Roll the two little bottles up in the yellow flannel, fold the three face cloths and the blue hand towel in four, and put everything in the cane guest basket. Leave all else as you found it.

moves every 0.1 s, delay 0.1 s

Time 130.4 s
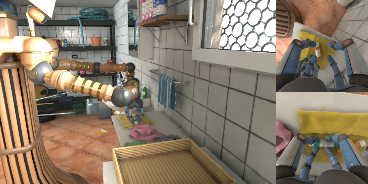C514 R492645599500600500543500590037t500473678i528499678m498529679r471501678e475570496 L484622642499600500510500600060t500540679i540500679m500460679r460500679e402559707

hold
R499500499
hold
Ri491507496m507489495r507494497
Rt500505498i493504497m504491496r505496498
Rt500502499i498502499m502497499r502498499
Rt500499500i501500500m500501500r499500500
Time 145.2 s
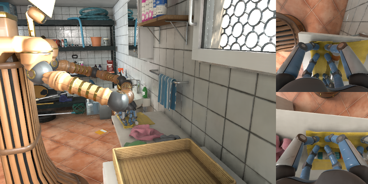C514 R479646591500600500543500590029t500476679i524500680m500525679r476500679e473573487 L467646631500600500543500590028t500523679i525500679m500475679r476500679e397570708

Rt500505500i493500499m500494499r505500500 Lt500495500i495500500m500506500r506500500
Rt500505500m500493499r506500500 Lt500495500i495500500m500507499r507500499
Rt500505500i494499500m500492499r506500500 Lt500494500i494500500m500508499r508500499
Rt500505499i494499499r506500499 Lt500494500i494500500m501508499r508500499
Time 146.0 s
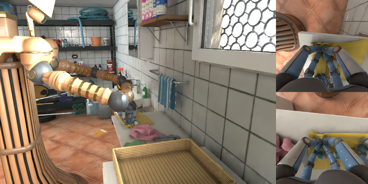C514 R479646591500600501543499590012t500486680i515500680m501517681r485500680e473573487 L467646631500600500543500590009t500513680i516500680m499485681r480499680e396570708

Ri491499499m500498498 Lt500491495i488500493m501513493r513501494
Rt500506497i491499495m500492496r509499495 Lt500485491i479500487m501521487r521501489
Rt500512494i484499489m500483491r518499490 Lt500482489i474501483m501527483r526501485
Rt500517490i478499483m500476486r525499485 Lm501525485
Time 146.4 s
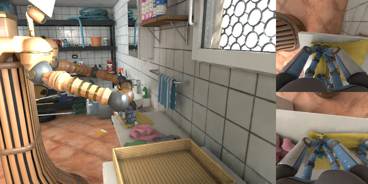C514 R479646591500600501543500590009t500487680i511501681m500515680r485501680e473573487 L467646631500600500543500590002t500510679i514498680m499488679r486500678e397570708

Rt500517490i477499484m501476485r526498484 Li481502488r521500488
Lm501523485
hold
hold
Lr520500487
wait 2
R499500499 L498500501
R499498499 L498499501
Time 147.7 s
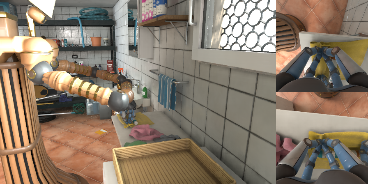C514 R479644591500600501543500590003t500489679i509500678m499511678r487503680e473572487 L467644632499600500543500590000t500509679i508498677m497490679r490501677e396569708

R500491499 L499491499
R499493499 L499493499
R499495500 L499495500
hold
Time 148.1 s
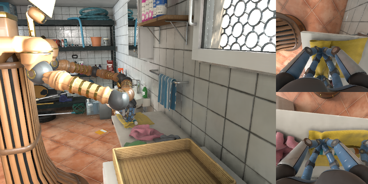C514 R479641591500600500543500590003t500489679i509500678m499511678r487503680e474571486 L466641631500600500543500590001t500510679i508498677m497489679r490501677e397568708

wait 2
Lt500487492i485502490m503519488r514499491
L498499500t500492494i490501493m502514490r509499493
R499501500 L496499500t500506498i506501498m501498496r495498498
R499502500 L494500500t500519501i522500502m501481500r480498502
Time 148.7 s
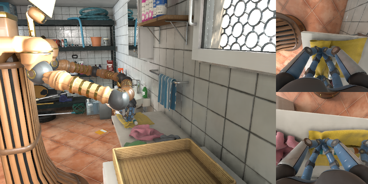C514 R479641591500600500543500590003t500489679i509500678m499511678r487503680e474571487 L466641632499600500543500590002t500511679i509498677m497489679r489501676e396568709

R499502501 L494501501t500522501i526500503m501477501r476498503
R499502501 L496501501t500518501r481499503
R499502501 L497502500m501490501r491500501
R499502501 L498504499i503501500
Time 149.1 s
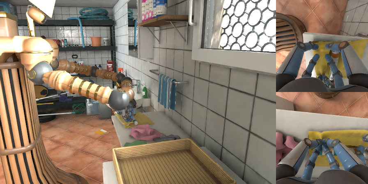C514 R479642592500600500543500590003t500489679i509500678m499511678r487503680e474571487 L464641632500600500543500590043t500532679i531499679m498469679r468499678e395568709

R499502500 L499505499m501499500r500501500
R499501500 L499506499t500499500
R499500500 L499505499i499501500m501501500r501501500
L499504499
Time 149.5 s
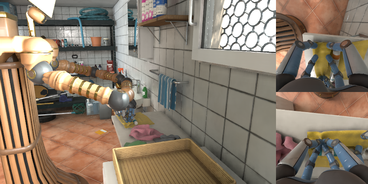C514 R479643592500600500543500590003t500489679i509500678m499511678r487503680e474572488 L464644632499600500543500590049t500535679i534500679m499466679r465500679e395570709

L499503499
hold
hold
hold
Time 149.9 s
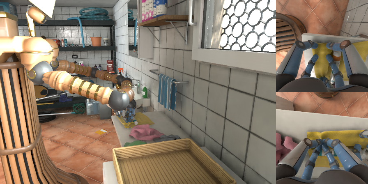C514 R479643592500600500543500590003t500489679i509500678m499511678r487503680e474572488 L464645632499600500543500590048t500534679i533500679m500466679r466500679e395571709

L499500500
L499501500
L499502500
L499502499
L499502499
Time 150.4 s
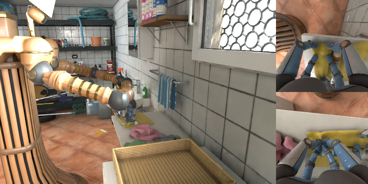C514 R479643592500600500543500590003t500489679i509500678m499511678r487503680e474572488 L464646632499600500543500590048t500534679i533500679m500466679r466500679e394571709

L499502499i501500500
R499500500 L499502500
L499502500i502499501m500499500
hold
Lr500500501
hold
Li503500501
hold
L499502499t500495500i497500501m500504500r505500500
L500502498
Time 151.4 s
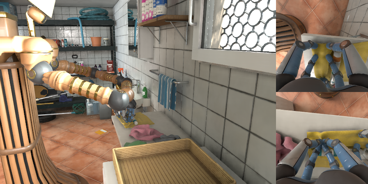C514 R479643592500600500543500590003t500489679i509500678m499511678r487503680e474572488 L464646632500600500543500590047t500533679i533500678m500467679r467500679e394571709

Lt500495500i496500500m500504500r506500500
L500502498t500495500i495500500m500504500r505500500
L500502497t500495500i495500500m500504500r505500500
L499502497t500495500i495500500m499504501r506500500
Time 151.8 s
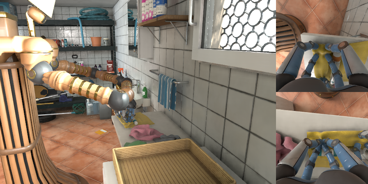C514 R479643592500600500543500590003t500489679i509500678m499511678r487503680e474572488 L464647631500600500543500590037t500527679i529500679m501471678r473500679e395572708

L499502497t500495500i495500500m499504501r505499500
L500502497t500495500i495500500m499504500r506499500
Lt500495500i495500500m499505500r506499500
Lt500495500i494500500m499505500r506499500
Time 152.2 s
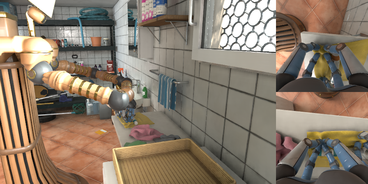C514 R479643592500600500543500590003t500489679i509500678m499511678r487503680e474572488 L465646630500600500543500590026t500522679i523500679m501476679r478501679e396572708

Lt500494499i494500499m499505500r504500499
L499502499t500498499i493500499m500506499r502500498
Li493500499m500507499r501500498
L499502499i493500499m500507499
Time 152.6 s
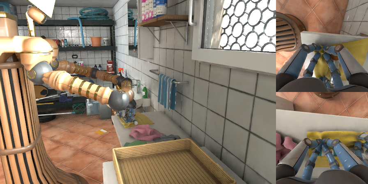C514 R479643592500600500543500590003t500489679i509500678m499511678r487503680e474572488 L465646630500600500543500590019t500519680i519501680m500480680r479500680e396572708

L499501500t500498499i496499498m500502499r503500499
Lt500490495i486499492m500512493r514500493
Lt500483490i476499484m501522485r524500486
Lt500479487i469499479m501529480r531501480
Lm500527482r528501482
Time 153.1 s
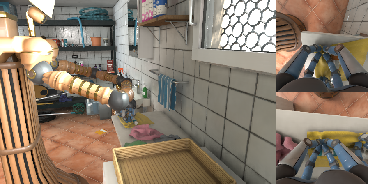C514 R479643592500600500543500590003t500489679i509500678m499511678r487503680e474572488 L465646630499600500543500590011t500516678i515501679m500485677r483499677e396572708

Lt500481489m500526483
hold
R499498500 L499500500
L499498499
R499497499 L499496499
R499495499 L499494499
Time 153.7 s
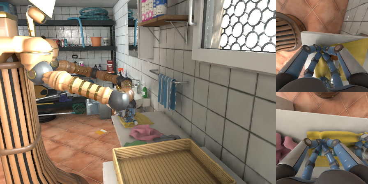C514 R479643592500600500543500590003t500489679i509500678m499511678r487503680e474572488 L465646630499600500543500590010t500515678i515500678m500486677r484499677e396571708

R499494499 L499491499
R499494500 L499490499i472500481
R499493500 L499490499
R499493500 L500490499
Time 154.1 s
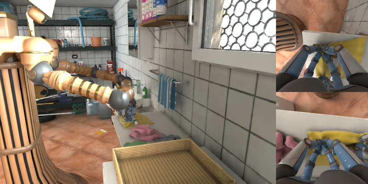C514 R479640592500600500543500590003t500489679i509500678m499511678r487503680e474571488 L465642630500600500543500590010t500515678i515500678m500486677r484499677e396570708

R500494499 L500490500
R499495499 L499492499
R499496499 L499493499
R499497500 L500495499
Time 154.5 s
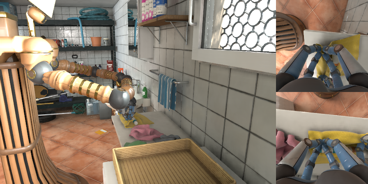C514 R479638592500600500543500590003t500489679i509500678m499511678r487503680e474570488 L465639630499600500543500590010t500515678i515500678m500486677r484499677e397568708

R499498500 L500497500
hold
L499499500
hold
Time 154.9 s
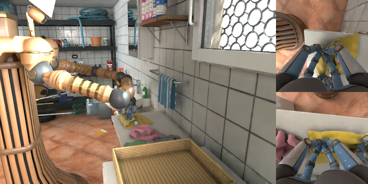C514 R479638592500600500543500590003t500489679i509500678m499511678r487503680e474570488 L465638630499600500543500590010t500515678i515500678m500486677r484499677e397568708

hold
hold
hold
hold
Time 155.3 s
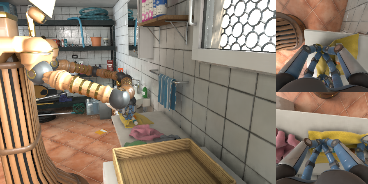C514 R479638592500600500543500590003t500489679i509500678m499511678r487503680e474570488 L465638630499600500543500590010t500515678i515501678m500486677r484499677e397568708

hold
hold
hold
hold
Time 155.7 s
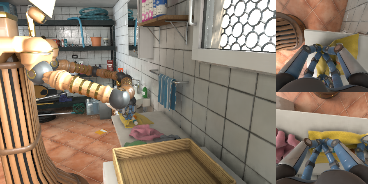C514 R479638592500600500543500590003t500489679i509500678m499511678r487503680e474570488 L465638630499600500543500590009t500515678i515501678m500486677r484499677e397568708

hold
hold
hold
hold
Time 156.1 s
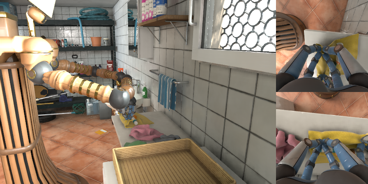C514 R479638592500600500543500590003t500489679i509500678m499511678r487503680e474570488 L465638630499600500543500590009t500515678i515501678m500486677r484499677e397568708

hold
hold
hold
hold
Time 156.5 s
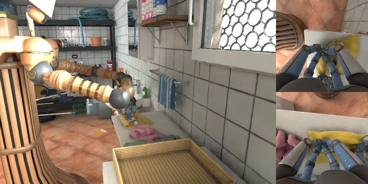C514 R479638592500600500543500590003t500489679i509500678m499511678r487503680e474570488 L465638630499600500543500590009t500515678i515501678m500486677r484499677e397568708

hold
hold
hold
R499500499 L499501499
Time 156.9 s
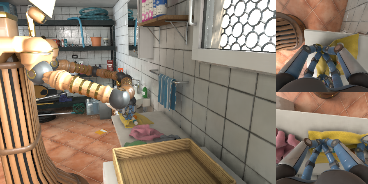C514 R479638592500600500543500590003t500489679i509500678m499511678r487503680e474570488 L465638630499600500543500590009t500515678i515501678m500486677r484499677e397568708

R499501499 L498502500
R499502500 L498504500
R499502500 L498506501
R499503499 L498507501
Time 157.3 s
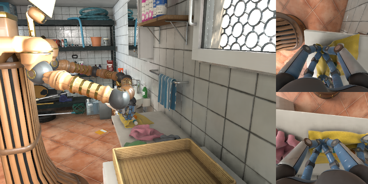C514 R479638592500600500543500590003t500489679i509500678m499511678r487503680e474570488 L465640630499600500543500590009t500515678i515501678m500486677r484499677e397569708

R499504499 L498508501
R499504500 L498508501
R500504500 L498508502
R500503499 L498507502
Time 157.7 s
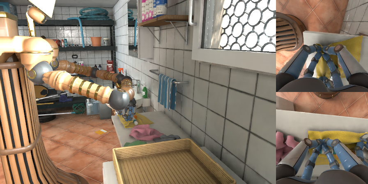C514 R479640592500600500543500590003t500489679i509500678m499511678r487503680e474571488 L464643630499600500543500590009t500515678i515501678m500486677r484499677e395571708

R499503499 L498505501
R499502500 L498503501
R500501500 L499502501
L499501500
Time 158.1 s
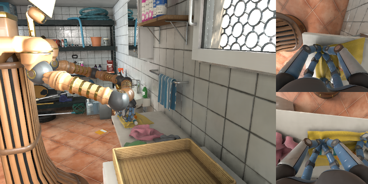C514 R479642592500600500543500590003t500489679i509500678m499511678r487503680e474572488 L464646631499600500543500590009t500515678i515501678m500486677r484499677e395572709

hold
hold
L499501501m500525484r525501484
L498501502t500490492i482500487m500515489r516501489
L498501502t500505498i501500496m500497497r498501497
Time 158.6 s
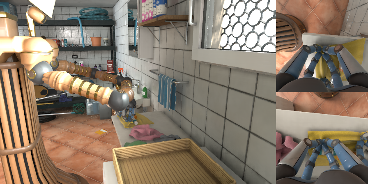C514 R479642592500600500543500590003t500490679i509500678m499511678r487503680e474572488 L464646632500600500543500590010t500515678i515501678m500486677r484499677e394572709

L498501502t500515501i515499500m500484501r486501501
L499500502t500516502i517499501m500482503r484501502e500498501
L499499502t500514502i517499502m500483503r485501503e501498500
Lt500508501i512500502m500488502r491500502e501499500
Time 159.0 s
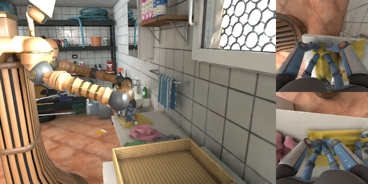C514 R479642592500600500543500590003t500489679i509500678m499511678r487503680e474572488 L463646633499600500543500590043t500532679i530500678m500469678r469500678e394572709

Re501497501 Li508500502m500492502r494500502
Lt500497499i497500499m500503499r503500499
L499500499t500488496i484500494m500516494r514500494
Lt500481492i474500488m500526488r524500488
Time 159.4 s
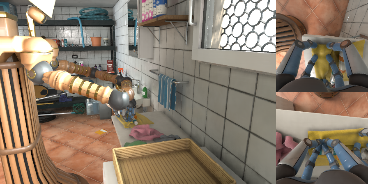C514 R479642592500600500543500590003t500489679i509500678m499511678r487503680e474571488 L463646633499600500543500590041t500530677i531500677m500470677r470500677e393571709

Lt500482492i474500487m500526487r525500487
L500497500t500488494i483500491r517500491
L500496500t500495498i492500497m500509496r510501496
L500495500t500498500i496500500m500505499r506500499
